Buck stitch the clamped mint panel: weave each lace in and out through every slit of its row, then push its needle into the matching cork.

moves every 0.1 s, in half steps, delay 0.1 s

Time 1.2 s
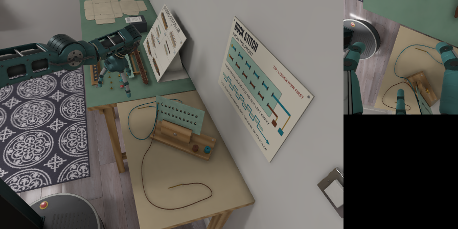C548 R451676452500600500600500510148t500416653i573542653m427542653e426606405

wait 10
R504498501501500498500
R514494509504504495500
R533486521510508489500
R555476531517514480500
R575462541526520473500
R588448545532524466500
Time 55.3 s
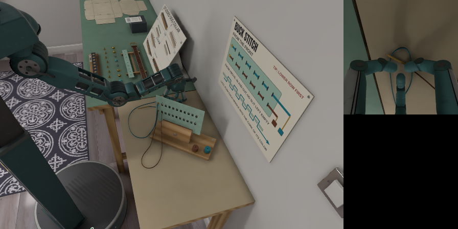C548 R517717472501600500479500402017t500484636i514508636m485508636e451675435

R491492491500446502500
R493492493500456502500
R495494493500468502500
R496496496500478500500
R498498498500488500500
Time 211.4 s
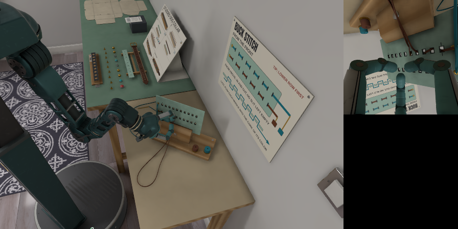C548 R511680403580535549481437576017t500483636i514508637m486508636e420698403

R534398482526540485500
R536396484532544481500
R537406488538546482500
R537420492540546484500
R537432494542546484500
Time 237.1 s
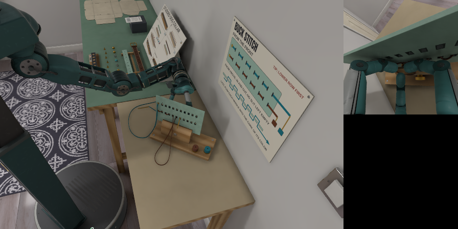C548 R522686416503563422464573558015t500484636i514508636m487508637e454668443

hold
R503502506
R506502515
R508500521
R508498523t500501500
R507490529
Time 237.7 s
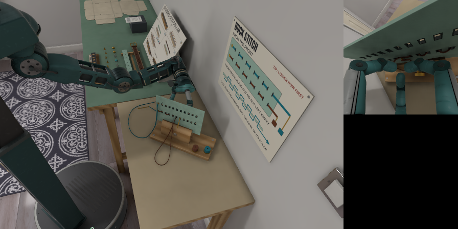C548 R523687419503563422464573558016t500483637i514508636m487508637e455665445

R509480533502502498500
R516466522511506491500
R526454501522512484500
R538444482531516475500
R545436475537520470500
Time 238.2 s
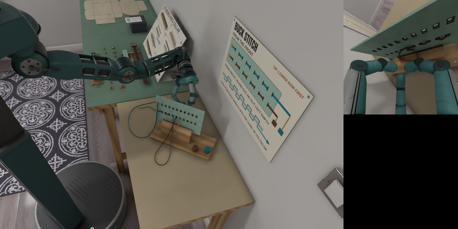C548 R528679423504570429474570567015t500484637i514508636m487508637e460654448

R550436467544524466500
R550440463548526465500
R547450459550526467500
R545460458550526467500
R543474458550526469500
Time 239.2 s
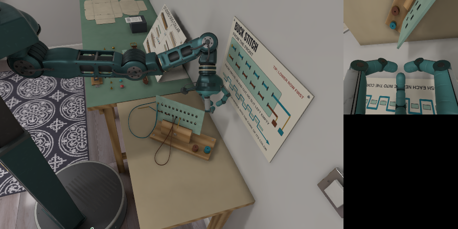C548 R551662405535594497539488591015t500484637i514508636m487508637e475627421

R518524466552534483500
R513528469552536485500
R511528471551538489500
R507530471551538491500
R503532472551540495500
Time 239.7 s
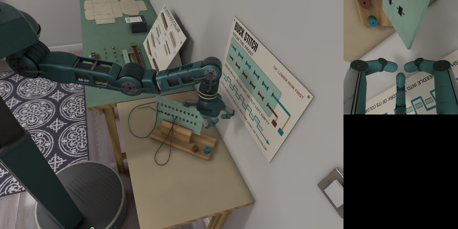C548 R556669397551582525561445557015t500484637i514508636m487508637e474629404

R499534474551540497500
R495534475550540499500
R492532477550540503500
R488532479551540507500
R486532478551540509500
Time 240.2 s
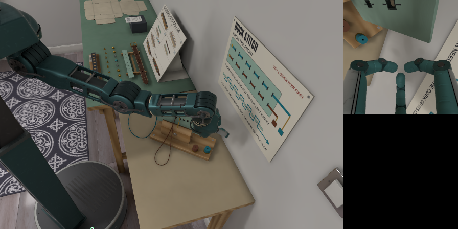C548 R556677391564567537573431501015t500484637i514508636m487508637e470638390

R482532480549540511500
R480532482549538513500
R475532485551536515500
R473528487550536517500
R471528491552534520500
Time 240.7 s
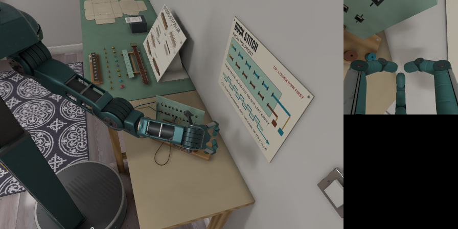C548 R550686386570558541570453446015t500484637i514508636m487508637e463648381

R469528493552530522500
R464526498552528526500
R461524504553526528500
R457520507553522528500
R453516511553518530500
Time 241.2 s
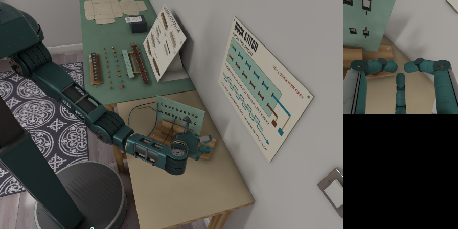C548 R541692386570553549556503417015t500484637i514508636m487508637e455660377

R448512519555512532500
R445510526555508534500
R442504532553502534500
R438498536549496533500
R440494534543492531500
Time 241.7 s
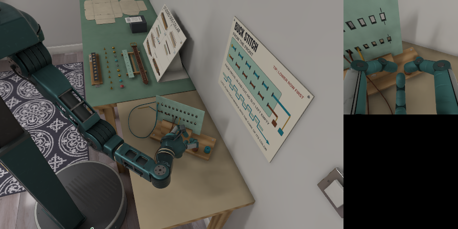C548 R527694392559545567539557428015t500484637i514508636m487508637e445673377

R446492531535490526500
R459492526524490519500
R472494519517490512500
R485496512
hold
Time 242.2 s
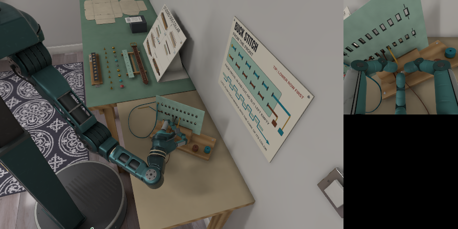C548 R515692399546536581532579447015t500484637i514508636m487508637e440680380

R498500500500500500500
hold
R500500500
R504500502502504502500
R509500507503508506500
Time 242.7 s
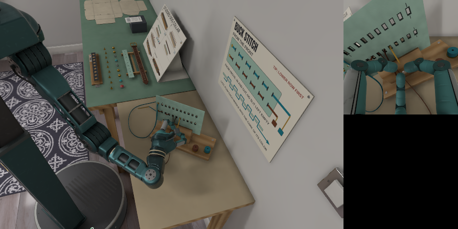C548 R515692400546536581531579448015t500484637i514508636m487508637e439680380

R511500509503514510500
R511498509505518513500
R511498509506522517500
R509496511508524521500
R505494509508526523500
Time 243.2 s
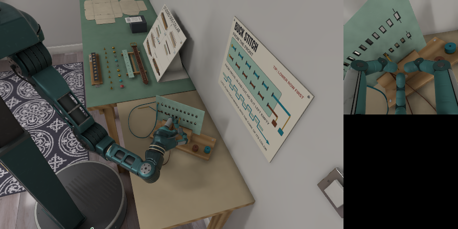C548 R518692402553539575513584448015t500484637i514508636m487508637e435685385

R499490508508526523500
R495490506507526525500
R491492505507526525500
R490492503507526525500
R490494503505524525500
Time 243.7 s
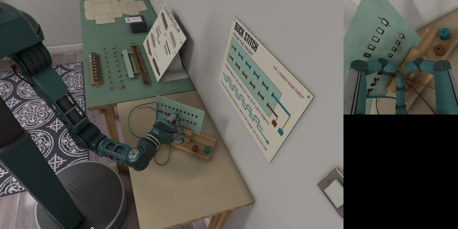C548 R517690403560547565481587454015t500484637i514508636m487508637e426693391

R490494503505526525500
R489496505506526523500
R491498505508526521500
R493498505508524519500
R495498506506522517500
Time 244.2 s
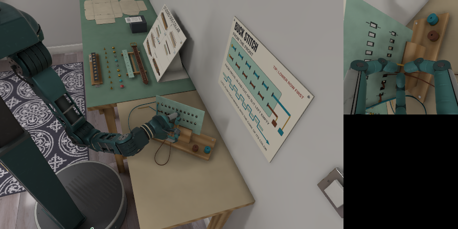C548 R515689404562557553453582467015t500484637i514508636m487508637e419697397

R497498506505518513500
R506500503503512506500
R514500498502506504500
R520506500502502502500
R519514508
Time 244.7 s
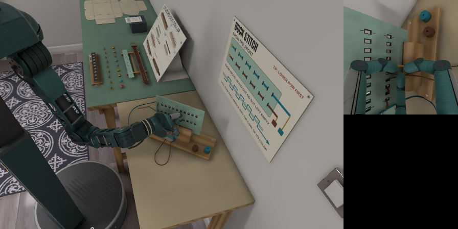C548 R516689404563561548443578476015t500484637i514508636m487508637e417699400

R508516515
R496512518
R499510514
R507512511
R509510507
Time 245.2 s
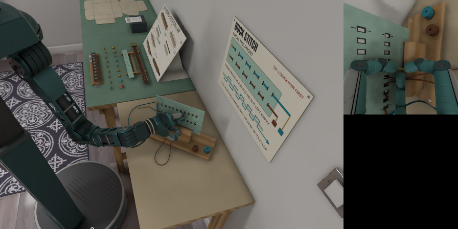C548 R518693408563561548443579477015t500484637i514508636m487508637e417699401

hold
hold
hold
hold
hold
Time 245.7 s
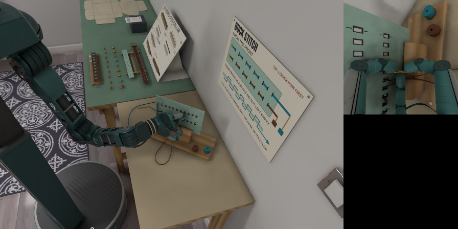C548 R519694408563561548443579477015t500484637i514508636m487508637e417699402

Rt500502500i499499500m502499500
Rt500505500i496498500m504497500
Rt500505500
Rt500505500i496498500m505497500
Rt500505500i496498500m501500500
Rt500502498i497498498m503498497
Rt500507494i491495493m511494491
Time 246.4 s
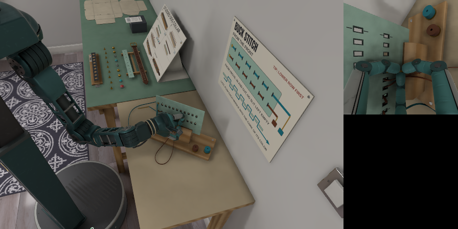C548 R519694408563561548443579477005t500490637i510506637m490506638e417699402

Rt500511491i486492488m517490486
Ri486492489m517490487
R497506492t500507495i490494492m513493490
R492514481t500504497i493496495m510494494
R493522469498502504500t500502499i496498498m507496497
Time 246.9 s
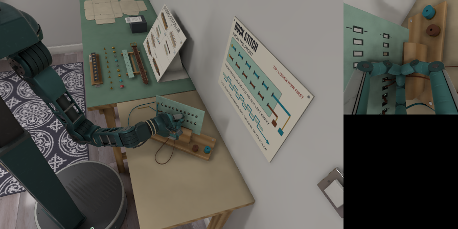C548 R519694408563561548443579477000t500493635i507504635m491505636e417699401

R496524463495504510500i497498498m506497497
R503528452490508519500
R506534440485512531500
R508540424480516540500
R507544416475520548500
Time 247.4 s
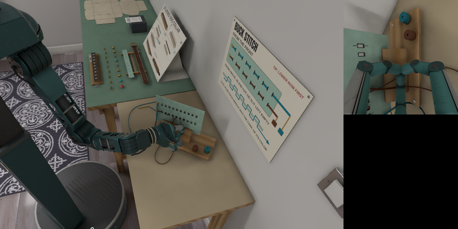C548 R518702396557572540431568475001t500493636i507504636m491505637e420697398

R503544414474522554500
R499542417474524554500
R492536427475524550500
R486530438475522546500
R485522452478518538500
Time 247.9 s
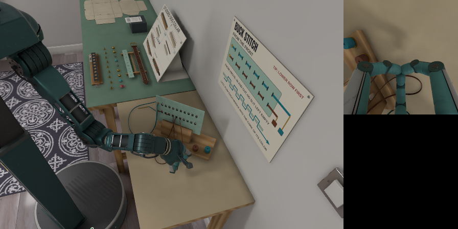C548 R517714374522597514405525481001t500493636i507504636m491505637e434688391

R487516466483512530500
R491514493490508517500
R494516521495504508500
R497522528
R498526516
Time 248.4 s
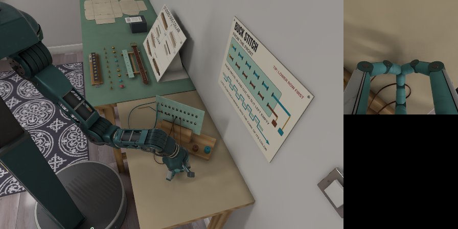C548 R514719368500600501400500490001t500493636i507504636m491505637e440685392

R499518506
hold
hold
hold
R500500500
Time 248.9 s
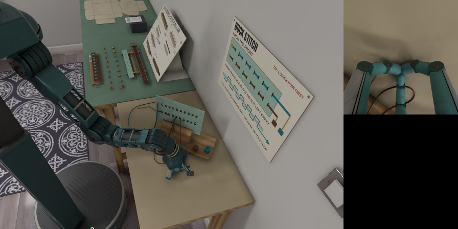C548 R514723370500600500400500490001t500493636i507504636m491505637e439686393

hold
hold
Rt500502498
Rt500499499i500500499m503498498
Rt500494500i504502500m498501499
Rt500492501i507504501m495503500
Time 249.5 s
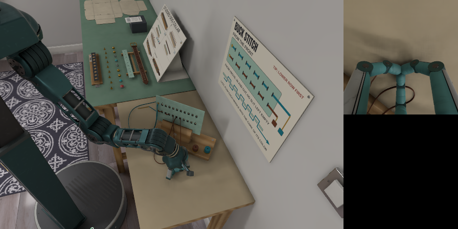C548 R514723370500600500400500490002t500492636i507504636m491505637e439686393

Rt500492501i507504501m495503500
hold
Rt500499500
hold
R500498500
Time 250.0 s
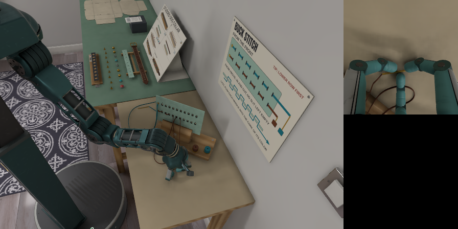C548 R514723370500600500400500490017t500483637i515508637m486508636e439686393

R500488500500496500500i499500500
R500478502500490500500
R500480502500480500500
R501488506500468500500
R501492508500454500500
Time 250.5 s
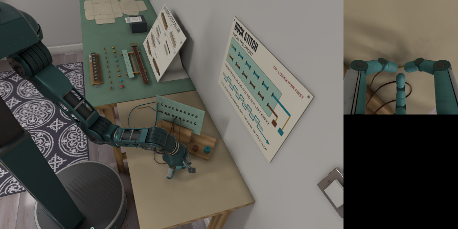C548 R514719370500600500402500479016t500484637i514508637m486508636e440685392

R501492508500444500500
R503490508500438500500
R503488508500436500500
R501488508502438500500
R501490508502442500500
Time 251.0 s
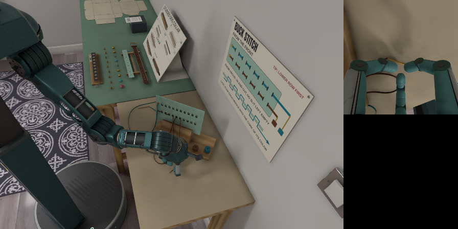C548 R514717373500600499427500432016t500484637i514508637m486508636e444680389

R501492508500452500500
R501494508500460500500
R501496506500472500500
R502496502500482500500
hold
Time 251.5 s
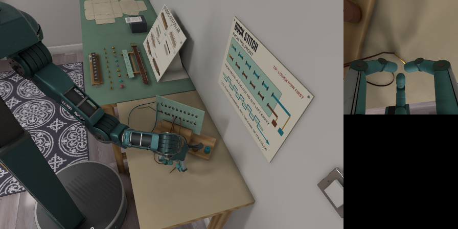C548 R515715374501600500457500410016t500484637i514508637m486508636e449674386

R500498500502498500500
hold
hold
R500506500500494502500
R502512500500488502500
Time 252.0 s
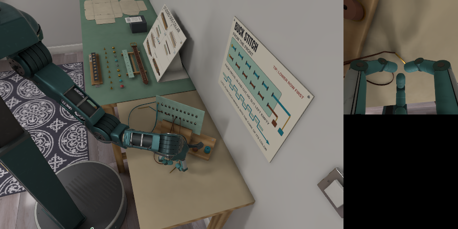C548 R515715374500600500459501409016t500484637i514508637m486508636e449674386

R502516500498482500500
R502518500498480500500
R502516500500482500500
R502514500500486500500
R502518500500492498500
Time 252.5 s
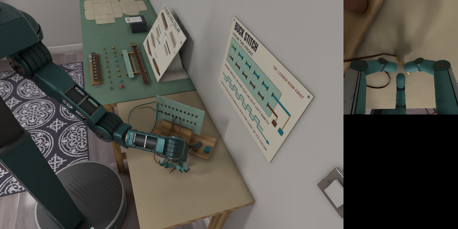C548 R515719374500600500474500403016t500484637i514508637m486508636e451671385

R502520502
R504514504500500500500
R507508509
R509506509
R507506509
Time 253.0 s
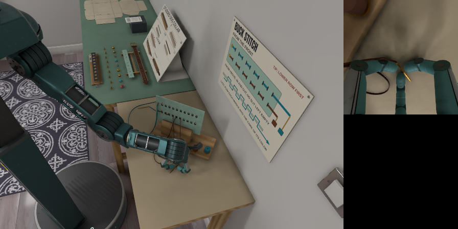C548 R516723376500600500477500403016t500484637i514508637m486508636e452670386

hold
R502504502
hold
Rt500499501m500500501
Rt500502501i498499501m502499501
Rt500504501i496498501m504498501
Rt500504500
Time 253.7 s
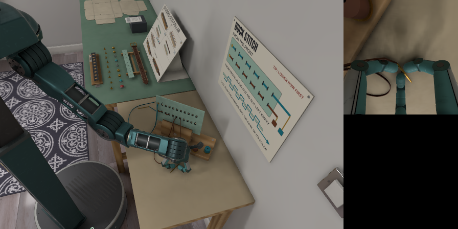C548 R517723376500600500477500403013t500485636i513507636m487508636e453670386

Rt500505500i495497500m504497500
Rt500504500i495497500m504497500
Rt500504500m504498500
Rt500505500i500500499m505497500
Rt500506499i500500499m505497499
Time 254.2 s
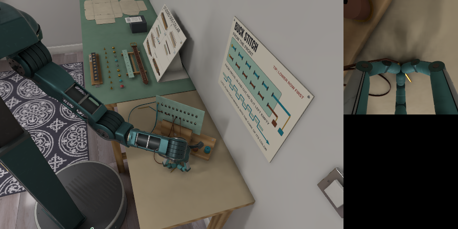C548 R517723376501600500477500403004t500490637i509505638m491505638e453670386

Rt500506499m506497499
Rt500506499m506497499
Rt500506499
Rt500506498m507496498
Rt500503497i498499498m504498497
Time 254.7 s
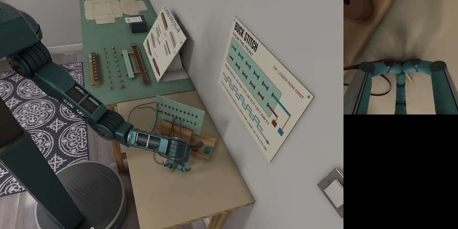C548 R517722376501600500477500403002t500494639i510506638m492504639e453670386

Rt500508494i492495494m510494492
Rt500512489i486492488m516491485
Rt500516487i482490484m520489481
R498504500t500515488m518490483
R498492500
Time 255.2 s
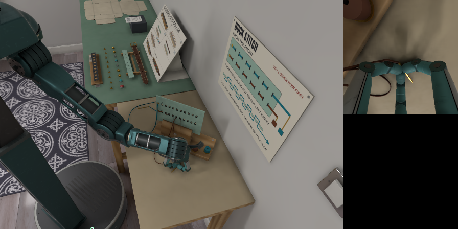C548 R517723377500600500477500403000t500494637i510506637m494504637e453670386

R500476498
R507466489498498496500
R515462475497496490500
R525454458494494481500
R532444443488492477500
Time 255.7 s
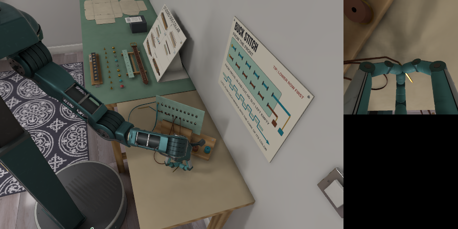C548 R520716373505600498479499402000t500495637i510506637m494504637e453668385

R538432428485490470500
R539420420483488468500
R535410415480488466500
R531408415478488465500
R525406414477488467500
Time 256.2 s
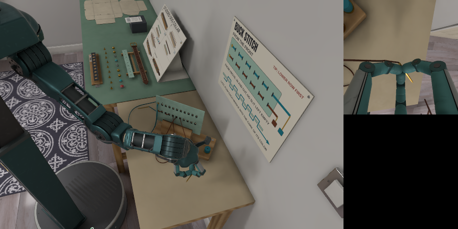C548 R530695352534593485487489401000t500495637i510506637m494504637e454661377

R521402418475488469500
R515398419473488471500
R508398422473488473500
R502396424473490473500
R498392427471490473500
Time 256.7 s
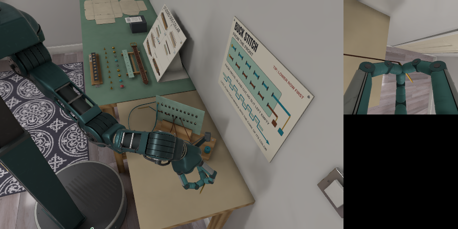C548 R535668330560575471493469405000t500495637i510506637m494504637e453651367

R493390431469488475500
R487388432466488476500
R483388436466490478500
R476388441466490478500
R472386445464490480500
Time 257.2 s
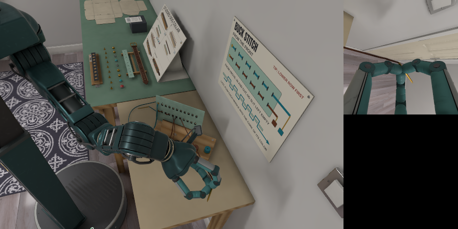C548 R533637312577549460492444417000t500495637i510506637m494503637e450641357

R467384448462490482500
R463384454462492482500
R456384459460492484500
R451386465459492486500
R449386468457492487500
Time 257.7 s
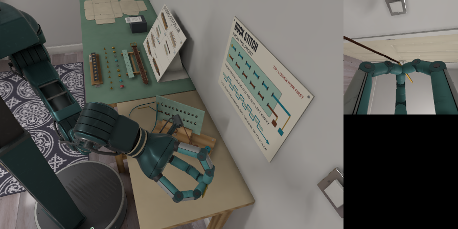C548 R523606299587520455488420441000t500495637i510506637m494503637e444631349

R444384474455492489500
R440386480455492491500
R439392486456494493500
R441398492456496495500
R448414495462496496500
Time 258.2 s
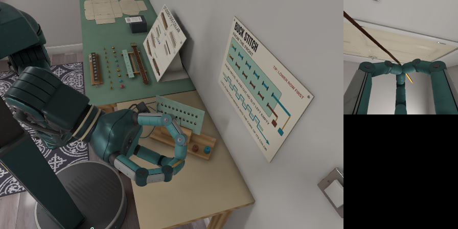C548 R508575293591495458484404476000t500495637i510506637m494503637e436619342

R458432494472498497500
R476446481484500498500
R487456470494500499500
R495468471
R497476476
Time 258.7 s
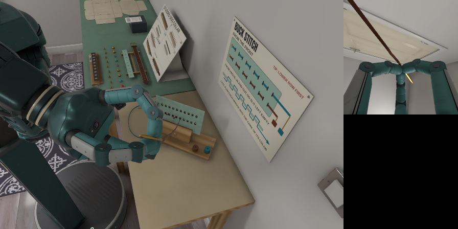C548 R500559289591486462483402494000t500495637i510506637m494503637e429608339

R496480481
R496484485
R497490490
R498494496
hold
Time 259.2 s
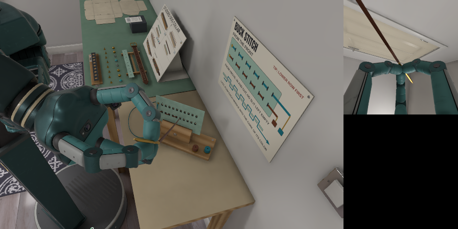C548 R499555285591486462483402494000t500495637i510506637m494503637e427600339

hold
hold
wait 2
R500502500
R500510500e500508500
R500524500e500522500
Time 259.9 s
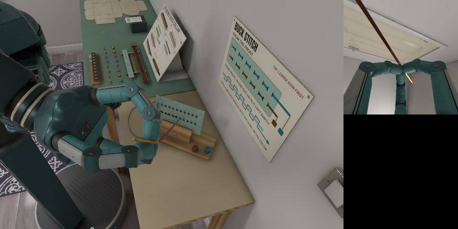C548 R499555285591486461482402494000t500495637i510506637m494503637e427600339

R500540500e500538500
R500550500e500550498
R500558500e500558498
R500552500e500552498
R500546500e500546500
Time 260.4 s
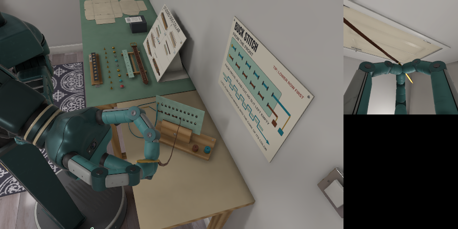C548 R499566284591486461483402493000t500495637i510506637m494503637e427611339

R500538502e498536502
R500524502e498522504
Re498506502
hold
hold
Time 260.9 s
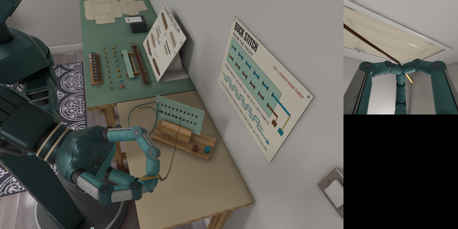C548 R499574285591486462483402493000t500495637i510506637m494503637e427619339

hold
hold
hold
hold
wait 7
R501512514
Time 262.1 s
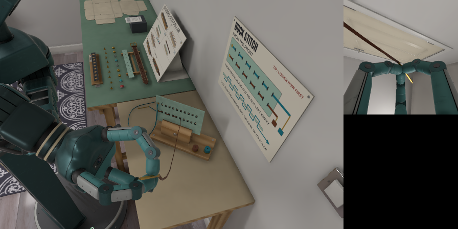C548 R499574285591486462483402493000t500495637i510506637m494503637e427619339

R501528530498498500500
R497544548490492499500
R487554563482484498500
R474570576474478497500
R467582583470474495500
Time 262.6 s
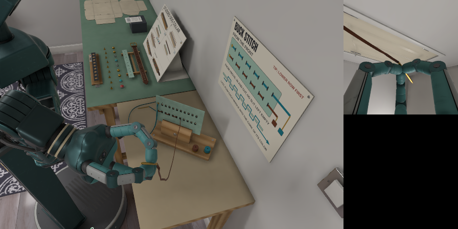C548 R498584296594482470482402501000t500495637i510506637m494503637e429634338

R464590589470472497500
R464590591472470499500
R464588593472470499500
R464586593472470497500
R462584594472470497500
